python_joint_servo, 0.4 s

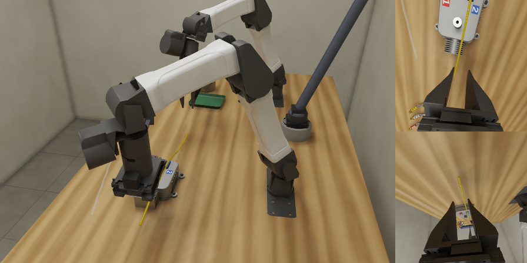R joints 45 26 77 55 70 -38, 356 37 105, 1 49 -87, -100 5 1, 30. L joints -35 24 81 79 81 52, 368 446 104, 3 -16 -99, -100 4 -3, 30. Camera 156 1041 605, 14 -85 -51, -99 -16 -1
right.servo_j([0.780, 0.459, 1.342, 0.960, 1.227, -0.671])
right.gripper.move(0.030)
left.servo_j([-0.617, 0.421, 1.418, 1.376, 1.421, 0.902])
left.gripper.move(0.030)

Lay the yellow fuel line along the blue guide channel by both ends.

right.servo_j([0.775, 0.451, 1.342, 0.970, 1.226, -0.676])
right.gripper.move(0.029)
left.servo_j([-0.614, 0.417, 1.424, 1.378, 1.420, 0.906])
